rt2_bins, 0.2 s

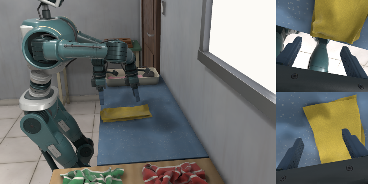R 450 -50 882, 17 -3 -99, 6 -100 4, 75. L 265 -68 883, 1 -5 -100, 7 -100 5, 75. Base. Camera 324 -1369 1428, 9 93 -37, 99 -11 -2

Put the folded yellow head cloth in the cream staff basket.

0 137 132 111 123 127 126 150 139 133 110 122 127 126 151 128 128 128
